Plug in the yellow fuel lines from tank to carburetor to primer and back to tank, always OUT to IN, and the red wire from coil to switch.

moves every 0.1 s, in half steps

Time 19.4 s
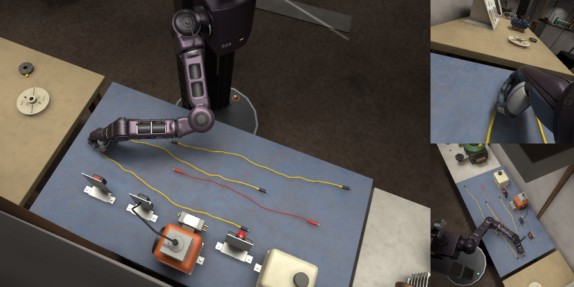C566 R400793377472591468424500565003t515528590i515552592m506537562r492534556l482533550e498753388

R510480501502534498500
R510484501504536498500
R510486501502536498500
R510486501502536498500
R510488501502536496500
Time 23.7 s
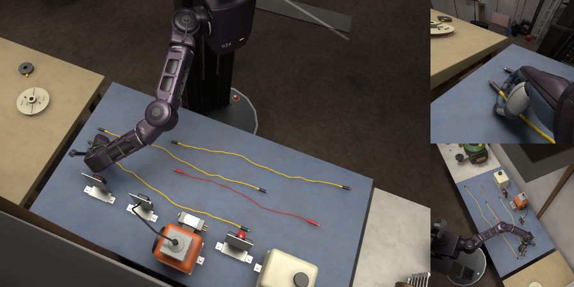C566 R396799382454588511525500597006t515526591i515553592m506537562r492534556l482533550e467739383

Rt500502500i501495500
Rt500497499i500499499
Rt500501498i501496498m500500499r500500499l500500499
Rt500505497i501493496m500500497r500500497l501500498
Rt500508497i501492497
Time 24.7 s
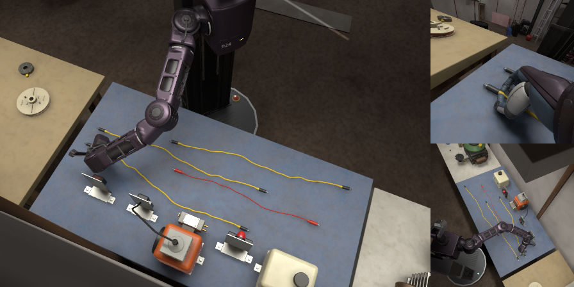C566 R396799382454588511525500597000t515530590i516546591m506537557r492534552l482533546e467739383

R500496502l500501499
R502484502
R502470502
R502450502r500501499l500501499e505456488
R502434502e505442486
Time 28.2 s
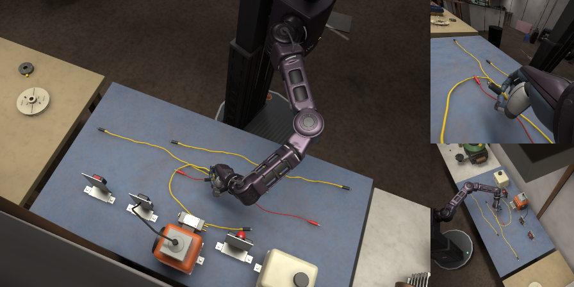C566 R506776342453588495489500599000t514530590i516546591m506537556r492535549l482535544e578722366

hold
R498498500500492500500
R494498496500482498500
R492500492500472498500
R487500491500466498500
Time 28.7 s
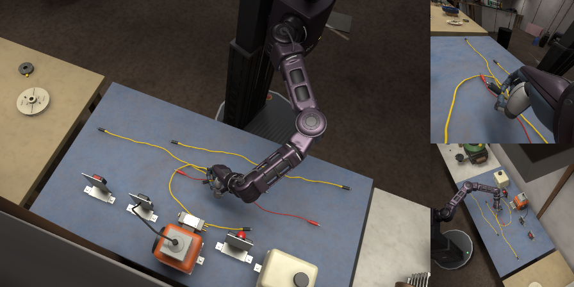C566 R505776340455589489477500597000t514530590i516546591m506537556r492535549l482535544e580722366

R485500491500464498500e514490503
R485500491502462498500e510486501
R487502489502462498500
R487502489502462498500
R485504489500462498500
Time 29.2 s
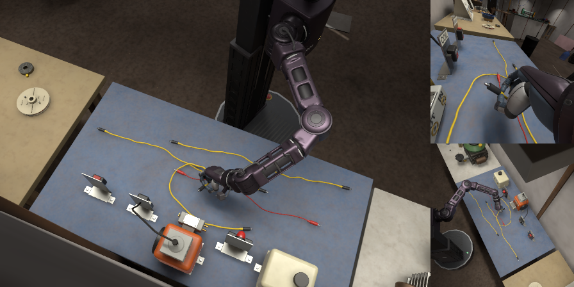C566 R501777336465590475442500582000t514530590i516546591m506537556r492535549l482535544e583719367

R485508489500462498500
R485510489502462498500
R485510489502462498500e486476497
R485512489502464500500e478470495
R485512491502466500500e476474495
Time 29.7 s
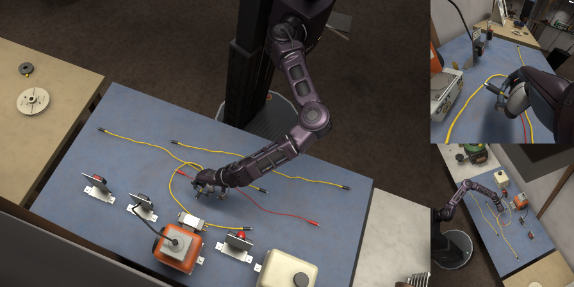C566 R497780332476591466417500556000t514530590i516546591m506537556r492535549l482535544e581714366

R487510491502468498500
R490508493500474498500
R492506494500480500500
R496502496500486500500e490498499
R498500498500492500500
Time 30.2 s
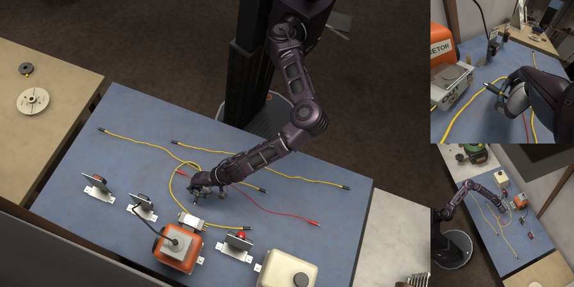C566 R495782330484592463408500539000t515530590i516546591m506537556r492535549l482535544e576709365

hold
hold
hold
hold
R496502496506502498500
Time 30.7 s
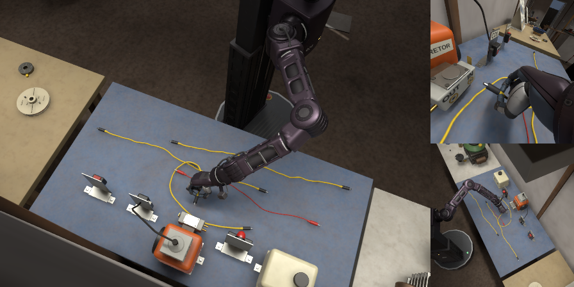C566 R495783330485592464408500539000t515530590i516546591m506537556r492535549l482535544e575709365

R491506488512502493500
R489508485516504493500
R491508484516504493500t500504498i500496498
R491506484512502495500t500505498m500501499r499501499
R491504482506500498500t501506498i501495498m500501498l500500499
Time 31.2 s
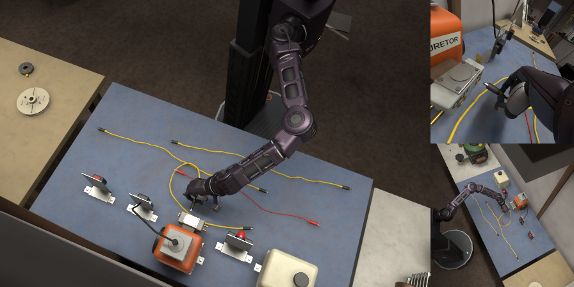C566 R492785325489596476409500541000t514530590i516546591m506537555r492535549l482535544e570716364

R493502486t501504499i501497499
R498500492
R498498496i500496498m500499501
R498498496l500500501
R498498494e494514500
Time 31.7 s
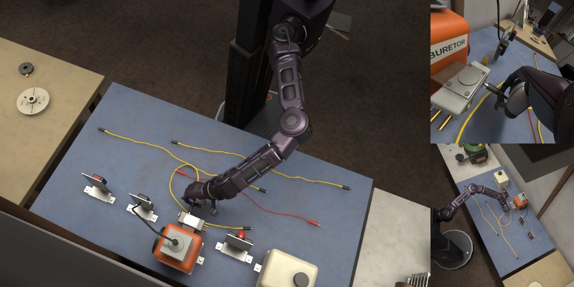C566 R491785323489597476409500541000t514530590i516546592m506537555r491536549l482535544e567719364

R500498492
R501498490t501505498
R499498490t502506497i501495497m500501499r500500499l501500499
Ri501494497
Rt502507496i501493496m500501498l500500499
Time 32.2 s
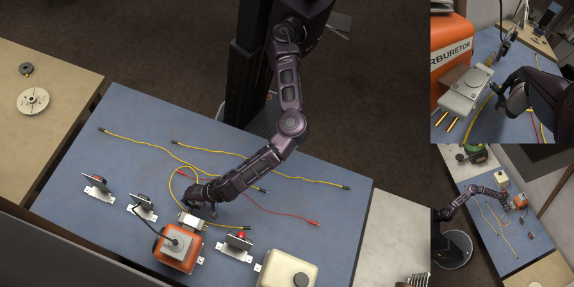C566 R490785321489596476409500541000t513530590i516545592m506538554r491536548l482535544e566721364

Rt502506497i501494497r500501499
Rt502507497i501493496
Rt502508497
R502498504t502507497
R503498512t502505498i501495498l500501499
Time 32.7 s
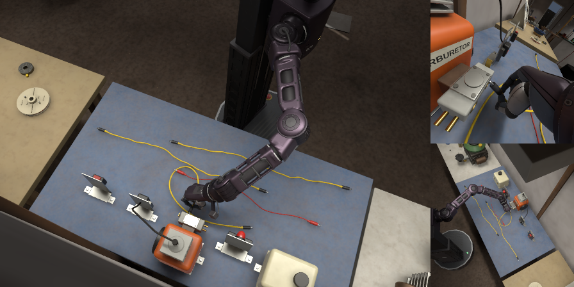C566 R491785321489596476409500541000t513530590i516545592m506538553r491536547l481535543e567721364

R505498518t502504498i501496498m500500501l501500500
R507498522t502504499r500499501
R507496522m500499502l501499501
R509490521
R507488520
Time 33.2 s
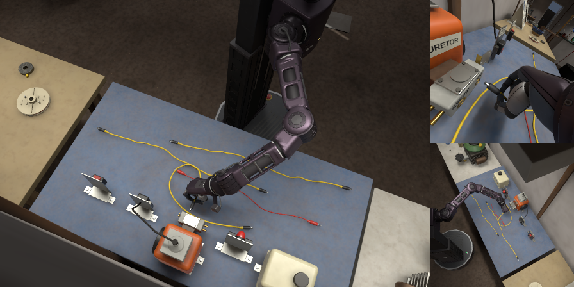C566 R492784326489596476409500541000t514530591i516545592m506537555r491535548l482534544e571718364

R505492512
hold
R500498502
hold
hold
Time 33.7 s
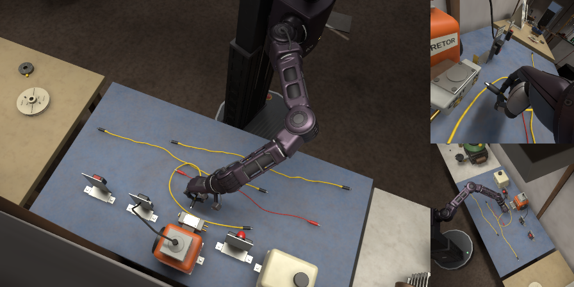C566 R493783327489596476409500541000t514530591i516545592m506537555r491535548l482534544e572716364

hold
R498504494508500498500
R493510488514500495500
R491510488514500493500
R493506488510500495500l500500501
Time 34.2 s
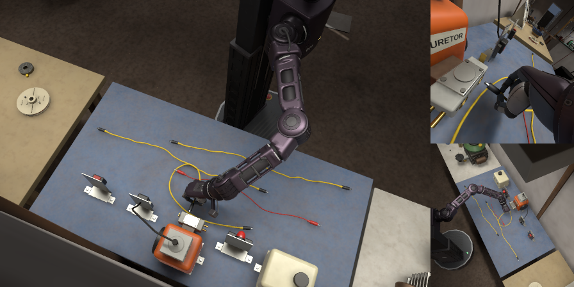C566 R491786325493598484409500541000t514530591i516545592m506537555r491535548l482534544e567720364

R496502492506500498500
R498498494
R500498496
R498498494
R498500494
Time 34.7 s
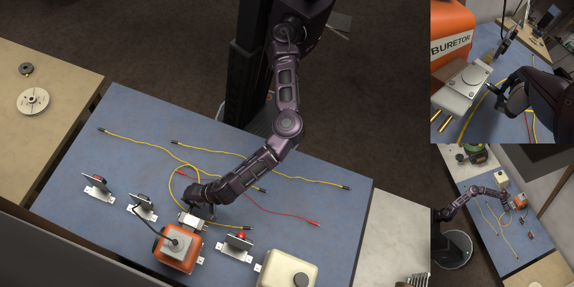C566 R491786323493599486409499541000t514530591i516545592m506537555r491535549l482534545e564722364

R500498494
R499498490t502506497i501495497l500500499
R499498488t502507497i501494497m500501499r500500499
Rt502507496i501492496l500501499
Rt502508496i501491495m500501498r500501499
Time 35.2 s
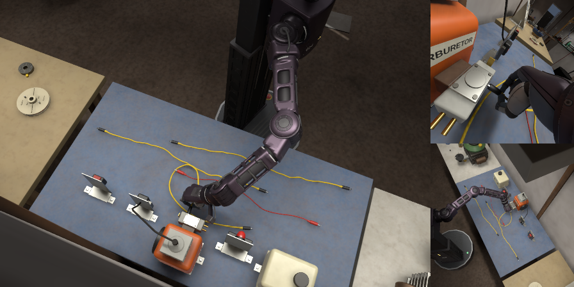C566 R490786322493599486409500541000t513531591i515546592m506538554r491535548l481535544e562723364

hold
Rt503508496
Rt503508496r500500499l500500499
R504498504
R505498512
R509496519e516482499
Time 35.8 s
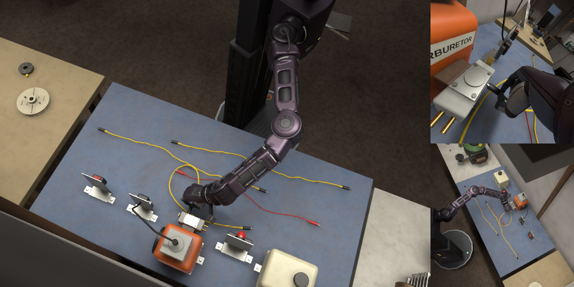C566 R490786322493599486409500541000t514531590i516545592m506538553r491536547l481535543e563722364

R509494523t501506497i501494496
R507494518t501505498i501494497
Rt501504498i501496498m500500501r500500501l501500501
Rm500499501
Rm500499502r500500502
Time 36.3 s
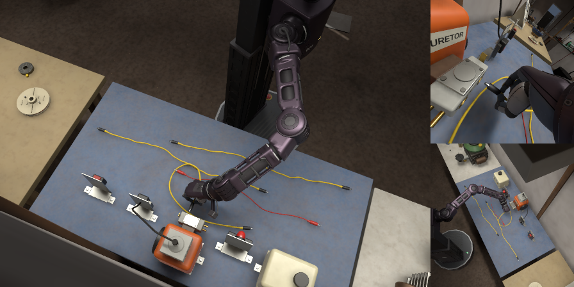C566 R491785325493599486409500541000t514530591i516545592m506538553r492536547l482535543e566720364

Rl501499501
R500500496500504502500
R495504490498508502500
R493504488
R496502492
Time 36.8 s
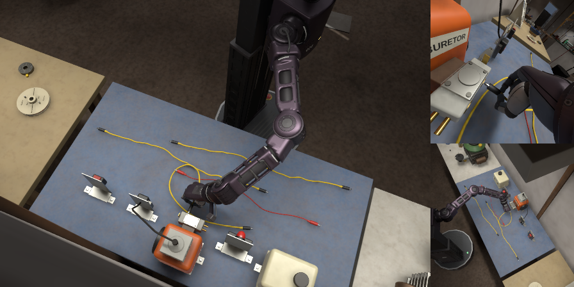C566 R490786323492599486410499544000t514530591i516545592m506537555r492536549l482534544e564722364

R498498496
R500498494
R500498492i501495497
R500498492t502506497i501494496
R499498490t502507497i501493496m500500499r500500499l500501499
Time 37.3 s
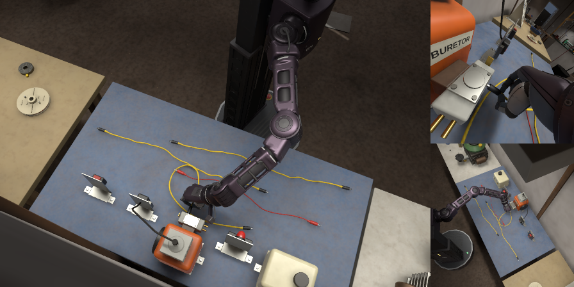C566 R490786322492599486410499544000t513531591i516546593m506537555r492536549l482534544e562723364

R499498488i501492495
R499498488t504508496i502491495m500501498
Ri502490494r500500499
hold
hold
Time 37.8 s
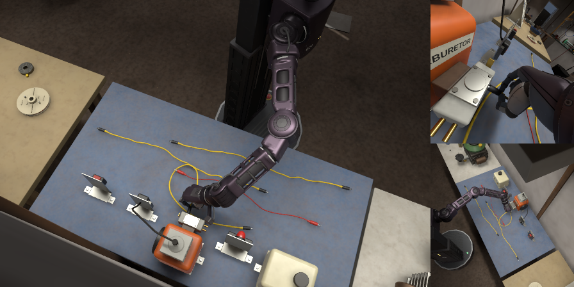C566 R489786322492599486411499545000t512531590i517546593m506538553r492536548l482535543e560724364

R505498486
R507496482t505511494i502486491
R505496478t504513492i502486490
R503498476i503485490
R500500474
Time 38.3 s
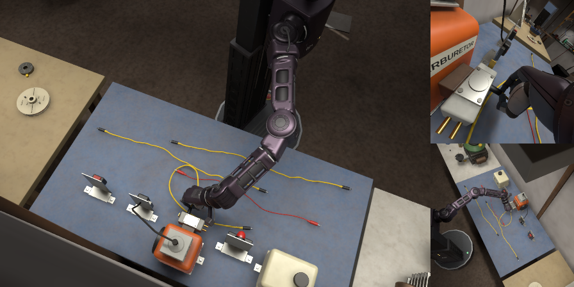C566 R490785320492599486411499545000t511532590i515546593m506538553r492536547l482535543e559725364

R499502476t505513493
hold
hold
hold
R503504484
hold
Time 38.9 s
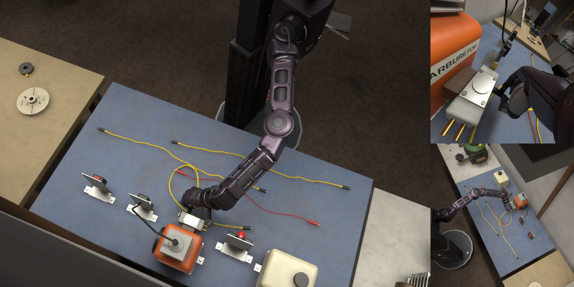C566 R489785319492599486411499545000t507532590i515547593m506538553r492536547l482535543e557725365

R505504490
R508504496
R510504499
R512504505
hold
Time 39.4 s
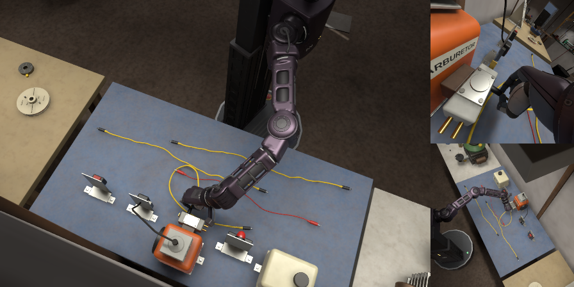C566 R490785320492599486411499545000t510532590i515547593m506538553r492536547l482535543e561724364

hold
Rt503508495i502490493m500499502r500500501l500500501
Rt502499499i500500497m500498506r500497503l501498503
Rt502493501i499507499m500499506r500499505l501498506
Rt501492501i497507499m500499507r500499504
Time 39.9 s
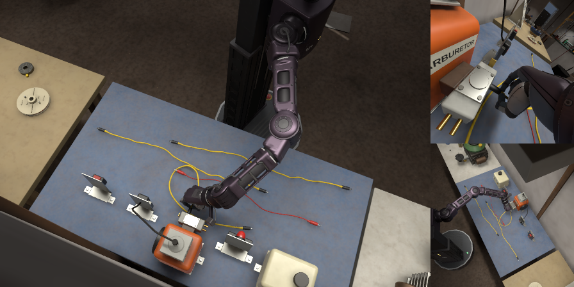C566 R490786320492599486410499544000t513531589i516549591m506536557r492534550l482533546e562724364

R504500500t501491501i498507500m499500505r500500503
Rt500496500
Rt500499500i500501500r500500502l500500501
R502494504t500501500i500499500l500500501
R502478506r500500502
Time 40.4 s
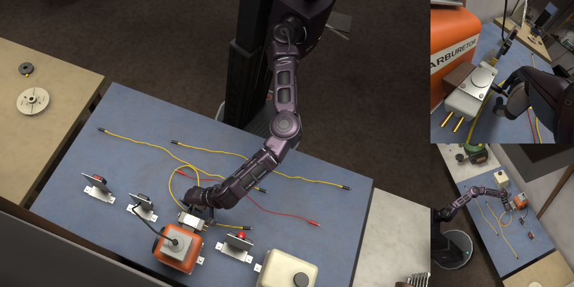C566 R491785320492599486410499544009t514524590i514555591m505536562r492534554l482533550e562724364

R505458512
R512448529
R519448543
R521458545
R516472537
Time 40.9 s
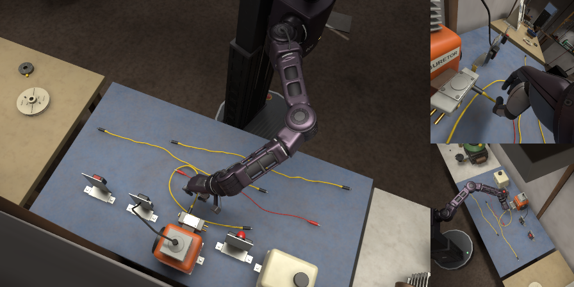C566 R494774328492599485410499544008t514524590i515555592m505536562r492534555l482533550e572713365

R507484522e512478503
R503494510
hold
hold
hold
hold
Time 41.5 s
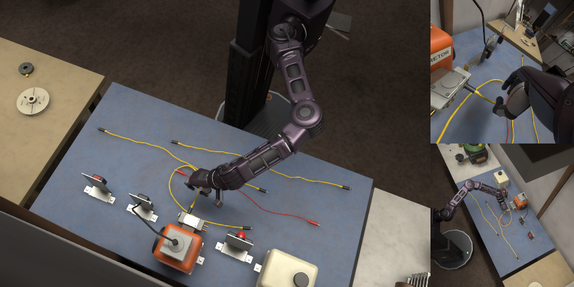C566 R495772330492599486410499544008t514524590i515555592m505536562r492534555l482533550e574710365

R498500502 B501500500
R496500502 B502501500
R494498504 B503501500
R494498506 B504501500
R492498506 B505502500
